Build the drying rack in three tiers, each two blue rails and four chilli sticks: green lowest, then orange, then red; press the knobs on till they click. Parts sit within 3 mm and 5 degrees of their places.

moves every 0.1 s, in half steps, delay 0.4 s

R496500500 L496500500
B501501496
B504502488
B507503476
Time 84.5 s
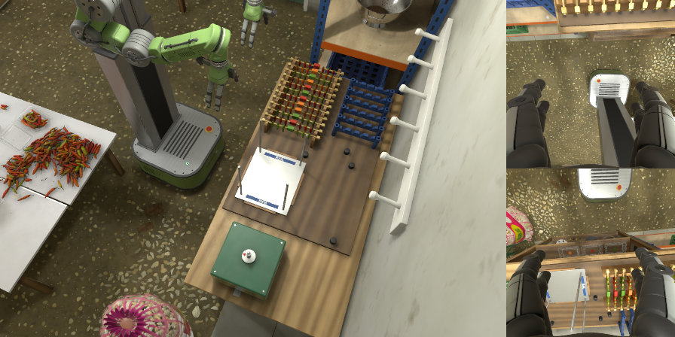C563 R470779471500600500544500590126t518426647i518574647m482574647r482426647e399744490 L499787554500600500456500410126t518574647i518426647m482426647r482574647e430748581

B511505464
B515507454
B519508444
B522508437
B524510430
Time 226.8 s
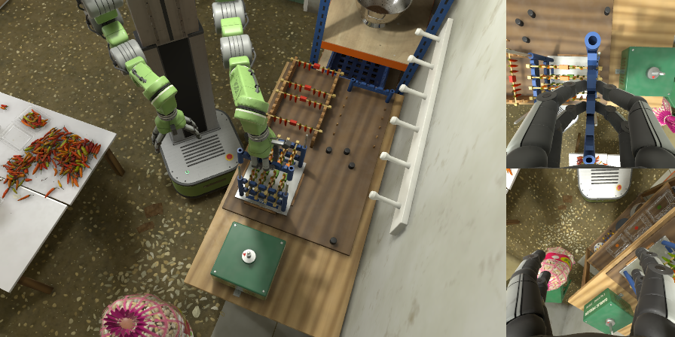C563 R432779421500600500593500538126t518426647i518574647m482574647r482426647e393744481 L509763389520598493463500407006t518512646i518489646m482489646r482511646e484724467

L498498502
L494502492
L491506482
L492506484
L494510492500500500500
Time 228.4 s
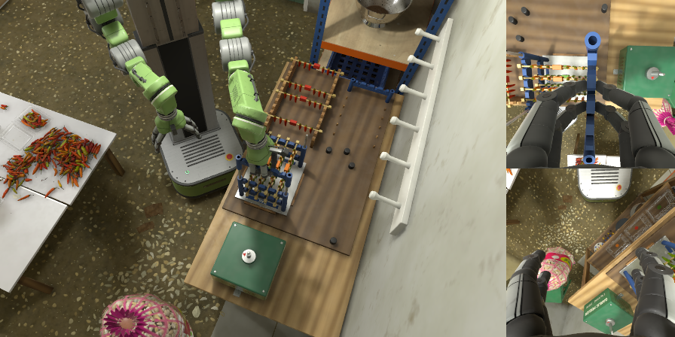C563 R432779421500600500593500538126t518426647i518574647m482574647r482426647e393744481 L508768386520598493463501407006t518512646i518489646m482489646r482511646e484724465

L500532504
L500520502
L500516504
L500508504
hold
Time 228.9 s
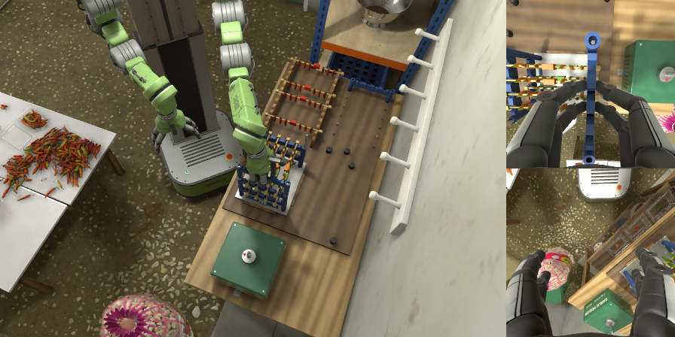C563 R432779421500600500593500538126t518426647i518574647m482574647r482426647e393744481 L508783386520598493463501407006t518512646i518489646m482489646r482511646e484732466

hold
Lt500492497i500513495m500513495r500487495
L500498502t500501500i500501500m500501500r500499500
Li500499500m500499500r500501500
L500492502t500501500i500499500m500499500r500501500
L500472504t500501499i500498499m500498499r500501499
L500452504t500502499r500502499
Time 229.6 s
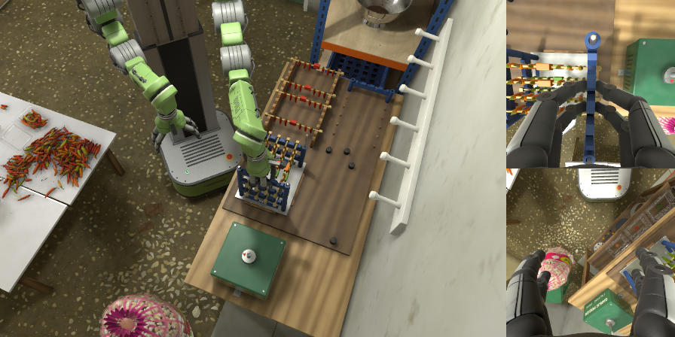C563 R432779421500600500593500538126t518426647i518574647m482574647r482426647e393744481 L508787386520598493463501407006t518512646i518489646m482489646r482512646e484734467

L504450510
L513460524t500501500i500497500m500497500r500501500
L534470551t500501501r500501501
L554474576r500501501
L567480592t500501501r500501501
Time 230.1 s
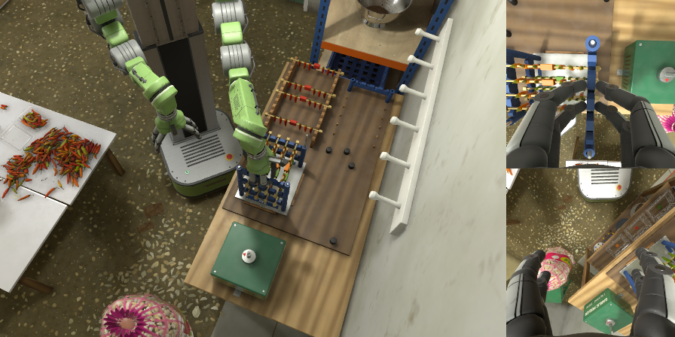C563 R432779421500600500593500538126t518426647i518574647m482574647r482426647e393744481 L508782386520598493463501407012t518515645i518487646m482486646r482514646e484732466

L575484600
L579488602
L579492600
L581500600
L581506598
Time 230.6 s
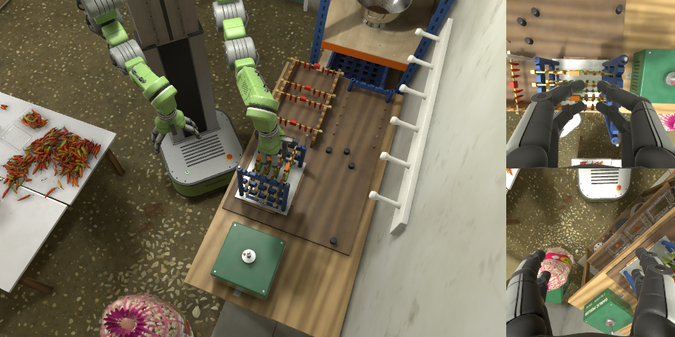C563 R432779421500600501593500538126t518426647i518574647m482574647r482426647e393744481 L519773400520598492463500407017t518516646i518484646m482484646r482516646e488736477

L581512596
L583516595
L585522593
L585526593
L583530591
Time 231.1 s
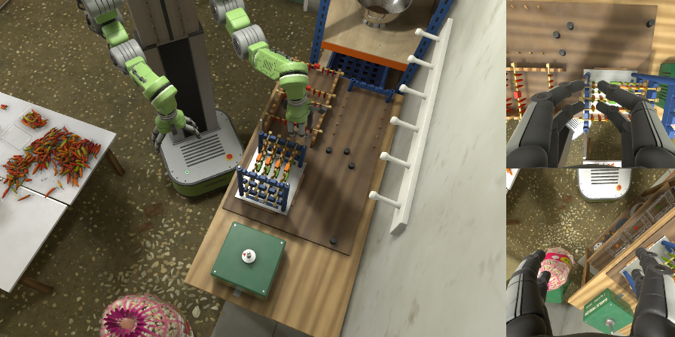C563 R432779421500600501593500538126t518426647i518574647m482574647r482426647e393744481 L541772427519598492463500407017t518517647i518484646m482484646r482517647e495741495

L581532588
L581532586
L583534587
L584536585
L582538584
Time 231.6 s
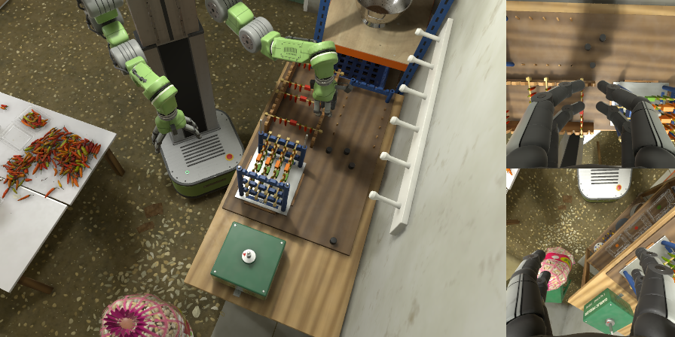C563 R432779421500600500593500538126t518426647i518574647m482574647r482426647e393744481 L565779452519598492463500407017t518517647i518484646m482484646r482517647e501745507

L582538584
L582540584
L582540582
L582540582
L582540582
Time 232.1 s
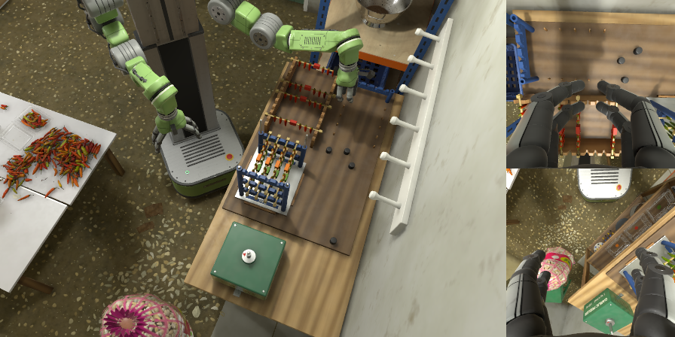C563 R432779421500600500593500538126t518426647i518574647m482574647r482426647e393744481 L586788473519598493463500407017t518517647i518484646m482484646r482517647e511748515

L582540582
L574538576
L564534566
L543530543
L519524521
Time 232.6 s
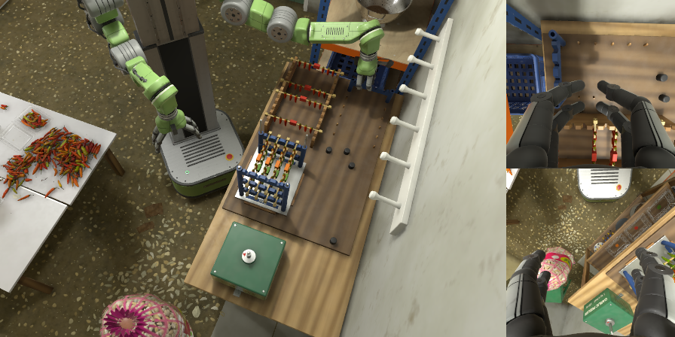C563 R432779421500600500593500538126t518426647i518574647m482574647r482426647e393744481 L611801498519598493463500407017t518517647i518484646m482484646r482517647e525746522

L504512504
L498500500
hold
hold
hold
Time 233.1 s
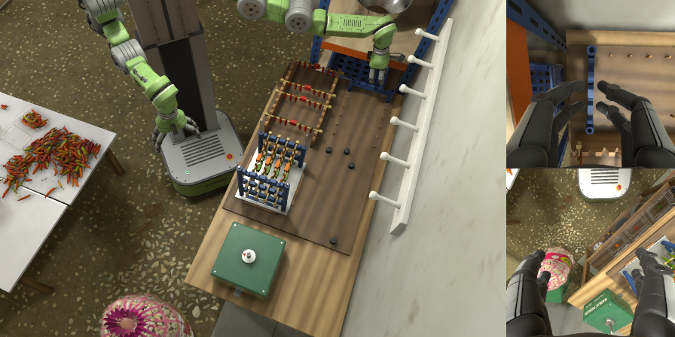C563 R432779421500600500593500538126t518426647i518574647m482574647r482426647e393744481 L627811512519598492463500407017t518517647i518484646m482484646r482517647e538741527

hold
hold
L496496500
hold
hold
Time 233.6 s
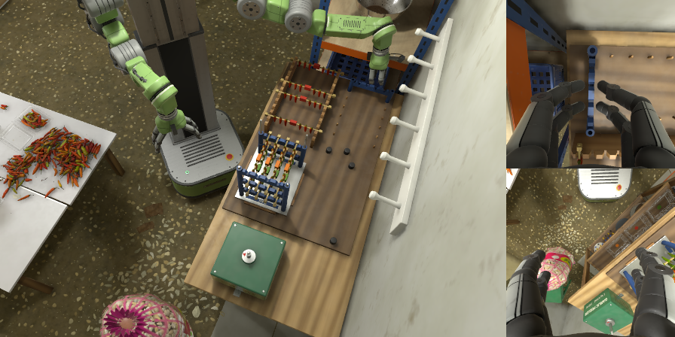C563 R432779421500600500593500538126t518426647i518574647m482574647r482426647e393744481 L627811512520598493463501407017t518517647i518484646m482484646r482517647e538741527

hold
L496514500
L496532500
L496544500
L496548502
L496542502
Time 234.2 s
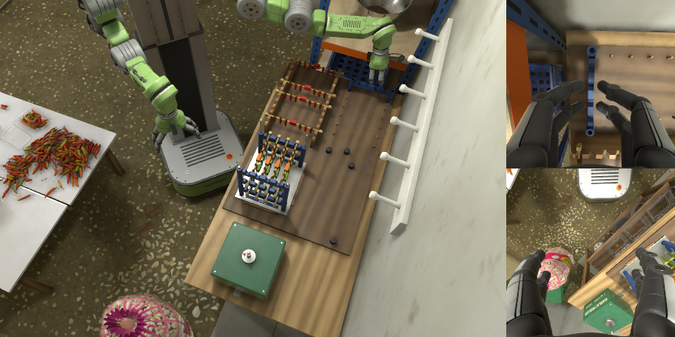C563 R432779421500600500593500538126t518426647i518574647m482574647r482426647e393744481 L627811512520598493463501407017t518517647i518484646m482484646r482517647e538741527

L496532502
L496516500
hold
hold
L498496502
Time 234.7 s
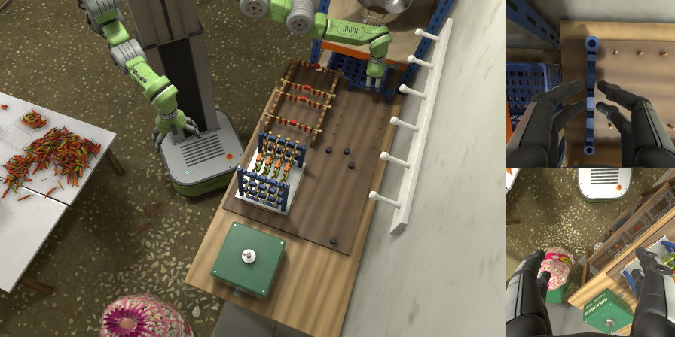C563 R432779421500600500593500538126t518426647i518574647m482574647r482426647e393744481 L626823512519598493463501407017t518517647i518484646m482484646r482517647e540742526

hold
hold
Lt500497500i500502501m500502501r500497500
Lt500495500i500504501m500504501r500495500
Lt500495500i500504500m500504500r500495500
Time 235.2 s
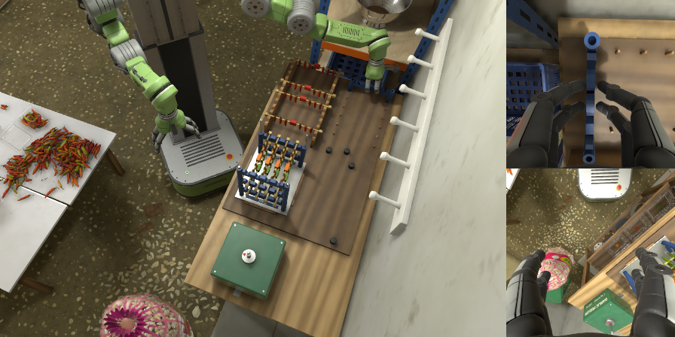C563 R432779421500600500593500538126t518426647i518574647m482574647r482426647e393744481 L626825512520598493463501407017t518517647i518484646m482484646r482517647e540742526

Lt500495500i500506500m500506500r500494500
Lt500499500i500501500m500506500r500497500
Lt500494497i500510496m500510496r500490496
Lt500487493i500520490m500519490r500481490
Lt500482491i500527486m500526485r500473485
L496492500i500525486m500525486
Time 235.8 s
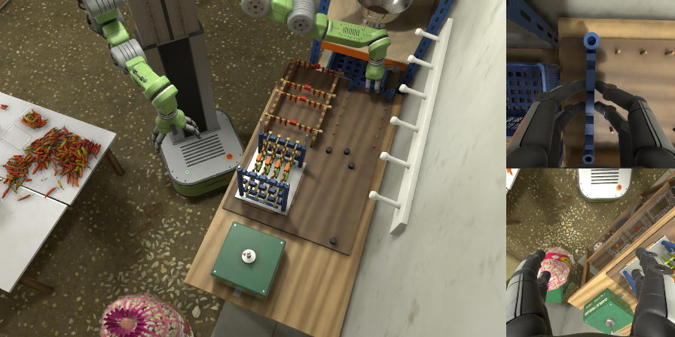C563 R432779421500600500593500538126t518426647i518574647m482574647r482426647e393744481 L626825512520598493463501407010t518512647i518487647m482487647r482512647e540742526

L496472500i500525487
L492452498
L474436483r500475486
L451428467
L433428450
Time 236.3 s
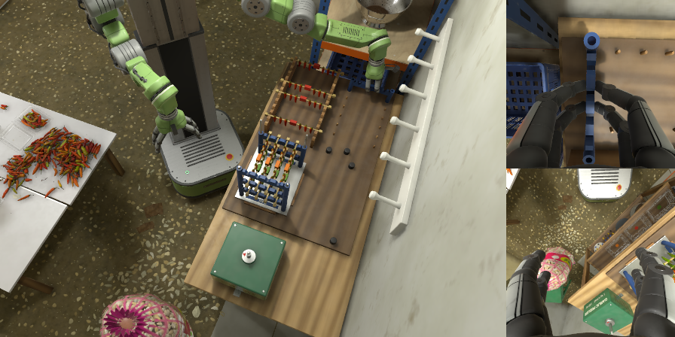C563 R432779421500600500593500538126t518426647i518574647m482574647r482426647e393744481 L626825512519598493463500407006t518511646i518489646m482489646r482511646e540742526

L422430440
L414436435
L410440431
L410444431
L410446431
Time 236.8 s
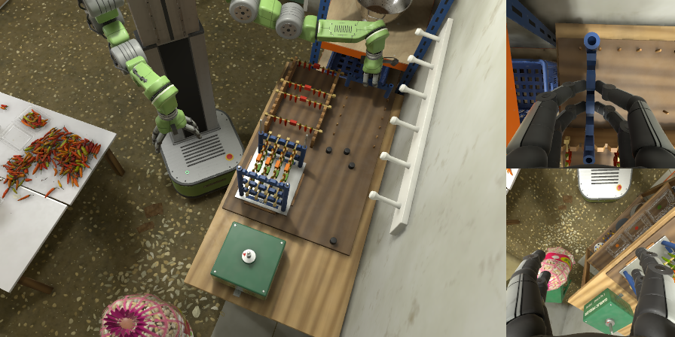C563 R432779421500600500593500538126t518426647i518574647m482574647r482426647e393744481 L620810507520598493463501407006t518511646i518489646m482489646r482511646e529747525

L410450431
L408452429
L406454427
L406456429
L404458429
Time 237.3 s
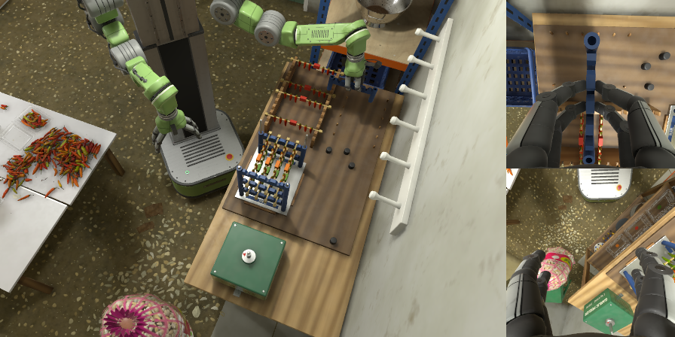C563 R432779421500600500593500538126t518426647i518574647m482574647r482426647e393744481 L596794489521598493463501407006t518511646i518489646m482489646r482511646e511750520

L404458427
L406460427
L406460429
L404458427
L406460429
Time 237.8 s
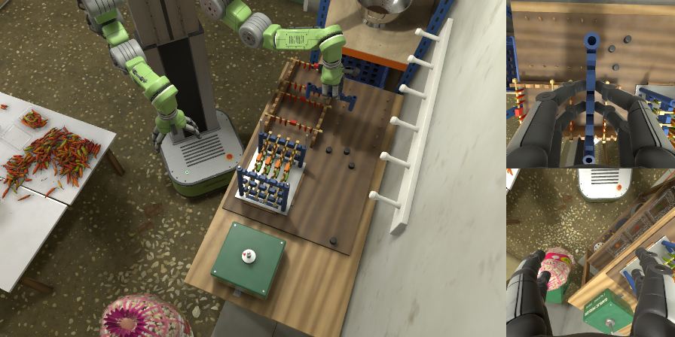C563 R432779421500600500593500538126t518426647i518574647m482574647r482426647e393744481 L569780468521598493463501407006t518511646i518489646m482489646r482511646e499749516

L410460429
L416462433
L431472450
L453484467
L476492483
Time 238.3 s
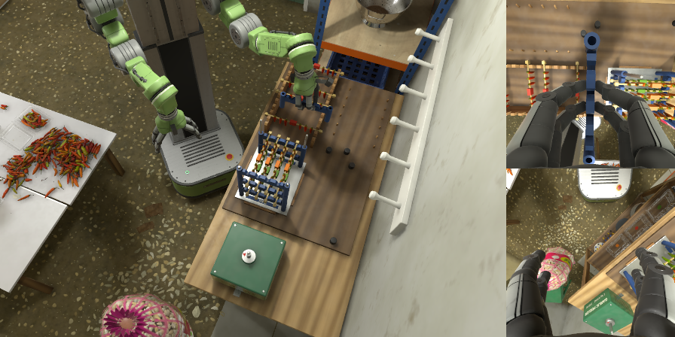C563 R432779421500600500593500538126t518426647i518574647m482574647r482426647e393744481 L543769448520598493463501407006t518511646i518489646m482489646r482511646e491743509

L492496498500500500500
hold
hold
hold
hold
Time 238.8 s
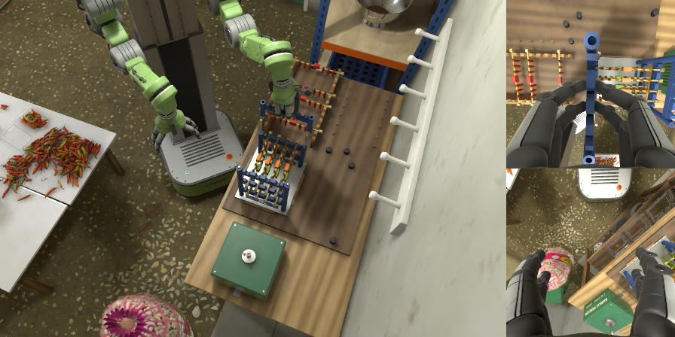C563 R432779421500600500593500538126t518426647i518574647m482574647r482426647e393744481 L528763436520598493463501407006t518511646i518489646m482489646r482511646e487737503

hold
L500500502
hold
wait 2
L496502492
L493506480
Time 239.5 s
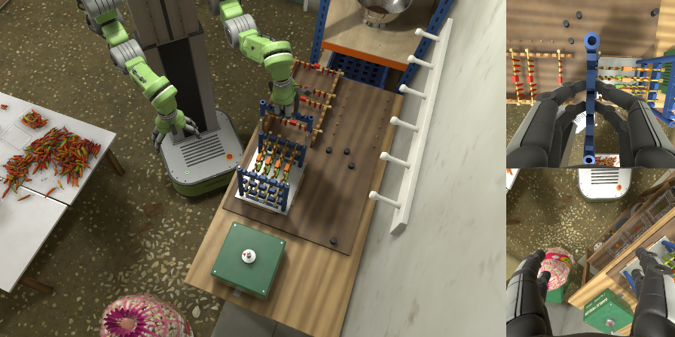C563 R432779421500600500593500538126t518426647i518574647m482574647r482426647e393744481 L528763436520598493463501407006t518511646i518489646m482489646r482511646e487737503

L493508482
L494510490
L496512496
L498510500e498504500
L500506504e498500502
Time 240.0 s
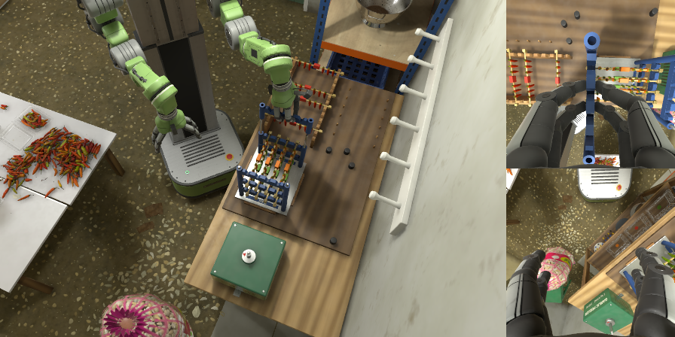C563 R432779421500600500593500538126t518426647i518574647m482574647r482426647e393744481 L527765433520598493463501407006t518511646i518489646m482489646r482511646e488738501

Le500500500
hold
hold
L498524502
L498550502
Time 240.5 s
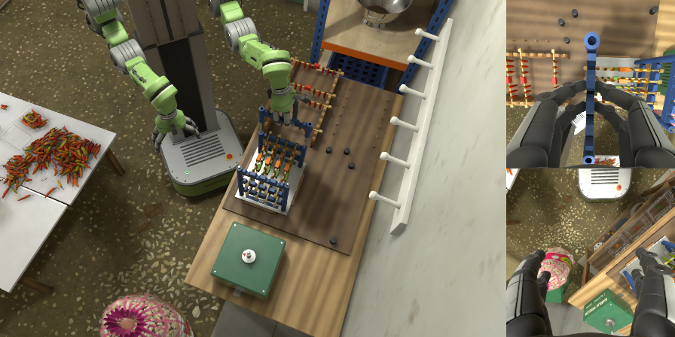C563 R432779421500600500593500538126t518426647i518574647m482574647r482426647e393744481 L527767432520598493463501407006t518511646i518489646m482489646r482511646e487739501

L500564502
L500564502
L500550502
L500532502
L500522502
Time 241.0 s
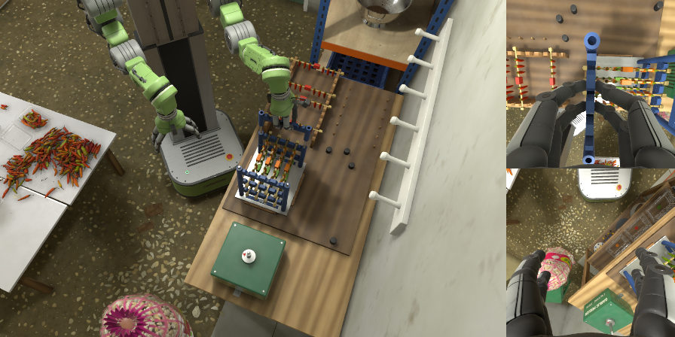C563 R432779421500600500593500538126t518426647i518574647m482574647r482426647e393744481 L527775432520598493463501407006t518511646i518489646m482489646r482511646e487743501

L500518502
L500510502
hold
hold
Lt500491496i500513495m500513494r500487494
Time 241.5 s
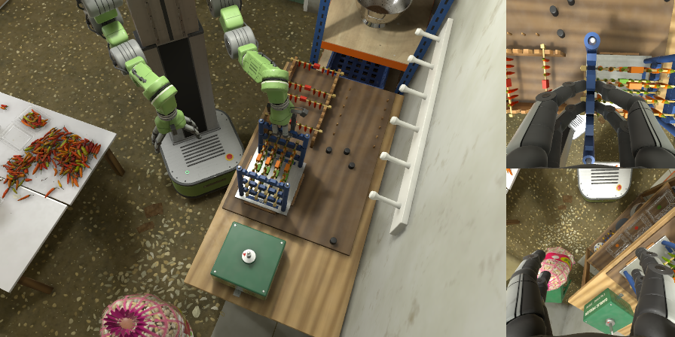C563 R432779421500600500593500538126t518426647i518574647m482574647r482426647e393744481 L527785432520598493463501407006t518511646i518489646m482489646r482511646e486751503

L500496502t500499500i500501500m500501500r500499500
Lt500501500i500499500m500499500r500501500
L500492502t500501500i500499500m500499500r500501500
L500470502t500502499i500498499m500499499r500501499
L500450504500498500500t500502499m500498499r500502499
L504450512500480504500
L507460522502460508500t500501500i500499500m500498500r500502500
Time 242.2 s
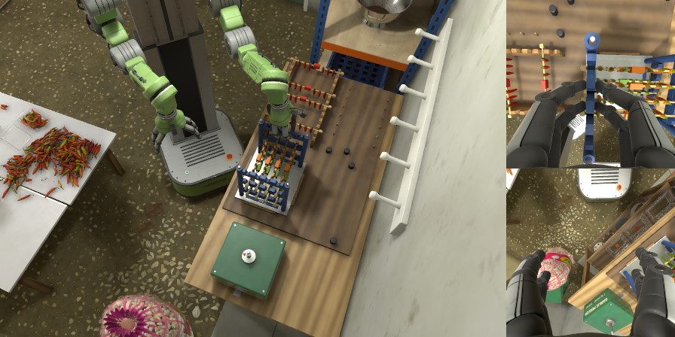C563 R432779421500600500593500538126t518426647i518574647m482574647r482426647e393744481 L527787432520598493463501407010t518513647i518487647m482487647r482513647e486751503

L515472534502438510500t500501501i500499501
L521486543502422512500
L523498549500418514500
L522506551496416514500i500499500
L521518549494416514500r500501501
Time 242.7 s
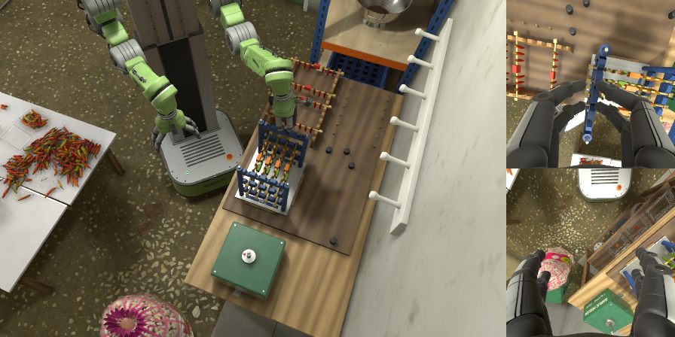C563 R432779421500600500593500538126t518426647i518574647m482574647r482426647e393744481 L528776435517598498483500401014t518515646i518485646m482485646r482515646e488745502

L519526545492416512500
L517532543492416510500
L515536540490416510500
L513538536486416508500
L511542534486416504500
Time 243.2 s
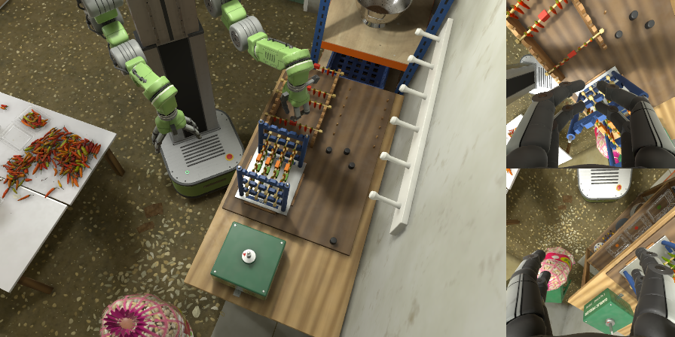C563 R432779421500600500593500538126t518426647i518574647m482574647r482426647e393744481 L534778448503600502559500419016t518516647i518484647m482484646r482516647e492743506

L511542534486416502500
L511542534486416500500
L509544530486416498500
L505546528486416496500
L503548524488416494500
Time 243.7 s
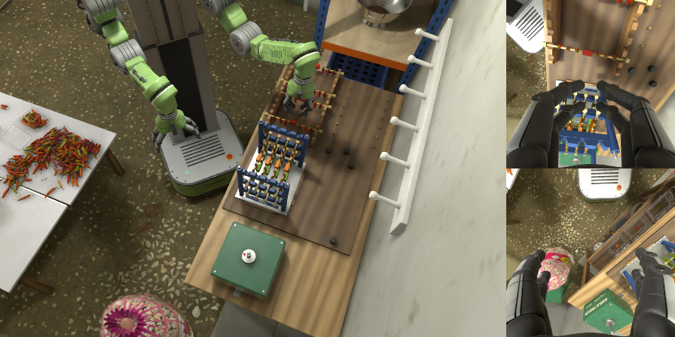C563 R432779421500600500593500538126t518426647i518574647m482574647r482426647e393744481 L538789458499599490599500486016t518516647i518484647m482484646r482516647e492757514

L501552520488416492500
L500552514488416490500
L498548510490422490500
L498542506494442492500
L498534502496466494500
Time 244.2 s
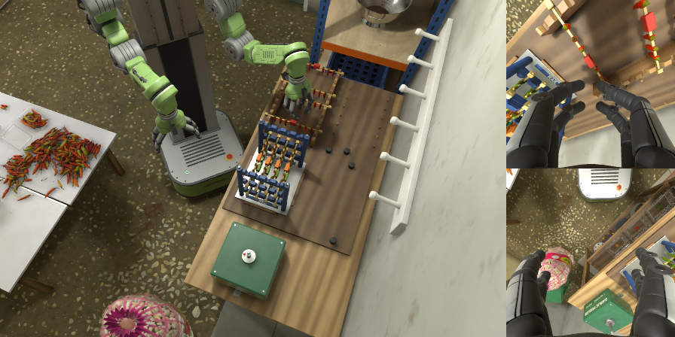C563 R432779421500600500593500538126t518426647i518574647m482574647r482426647e393744481 L541801465515597482579499561016t518516647i518484647m482484646r482516647e485774524

L498520502498484496500
Le496480506
Le498478502
Le500478502
hold
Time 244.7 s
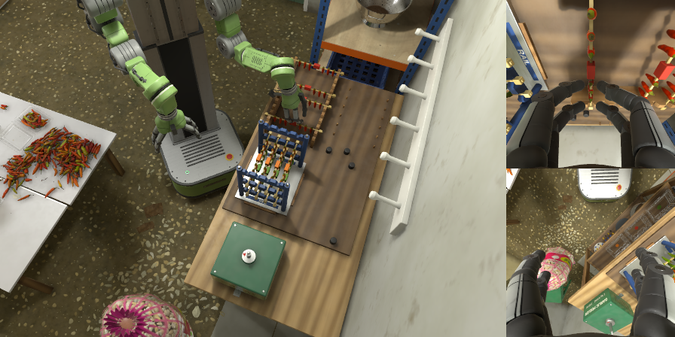C563 R432779421500600500593500538126t518426647i518574647m482574647r482426647e393744481 L542813466530594488538500592016t518516647i518484647m482484646r482516647e477778530

hold
L498516500e502512498
L496532500
L496534502
L498528502
L498518502
hold
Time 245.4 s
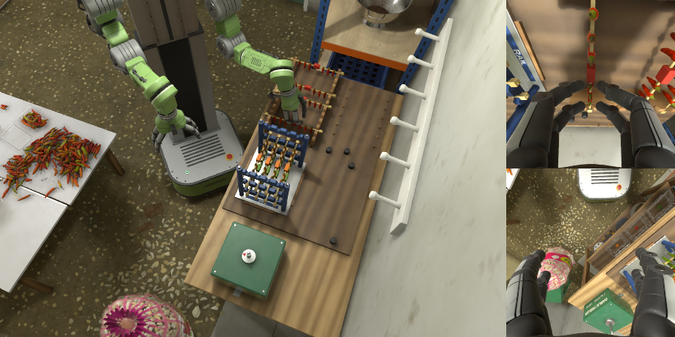C563 R432779421500600500593500538126t518426647i518574647m482574647r482426647e393744481 L542815466531594488537500593016t518516647i518484647m482484646r482516647e476779531

hold
Lt500497500i500503500m500501501r500496500
Lt500495500i500505500m500504501r500494500
Li500505500
Lt500498499i500503499m500503499r500497499
Lt500493497i500510496m500508496r500491496
